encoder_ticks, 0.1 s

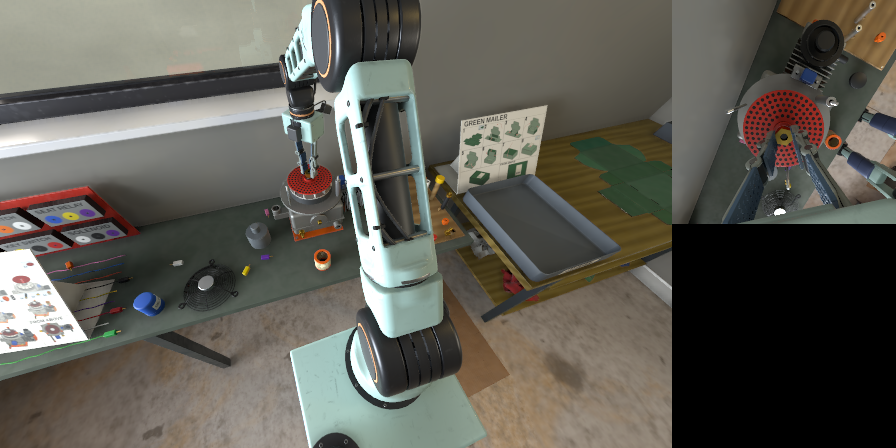R joints 4 36 5 83 -4 61 -127, 589 -6 1039, 0 0 -100, -78 -63 0, 25. Torso joints 411. Base. Camera -10 111 1539, 57 -20 -79, -33 -94 0
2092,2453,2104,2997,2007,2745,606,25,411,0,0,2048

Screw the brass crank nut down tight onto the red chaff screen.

2091,2453,2102,2997,2008,2745,613,0,411,0,0,2048
